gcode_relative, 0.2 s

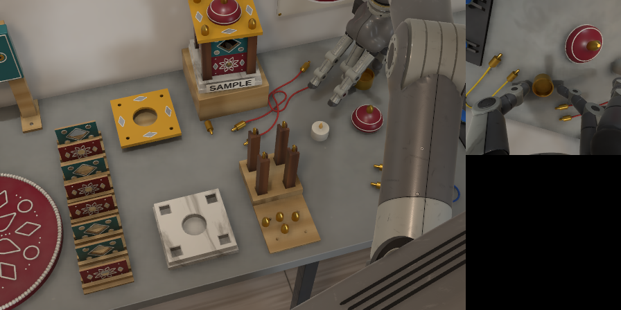R 620 -401 862, -1 3 -100, -15 99 3, 53, tips 0 -39 176, 30 125 157, 0 37 178, -30 125 157. Base. Camera -81 334 1931, 50 -29 -82, -49 -87 1

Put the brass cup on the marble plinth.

G91 G1 X0.0 Y0.0 Z-2.6 A0.0 B0.0 C0.0 S45.5
M100 (thumb) 0.0 4.5 -0.1
M100 (middle) 0.0 -4.4 -0.1
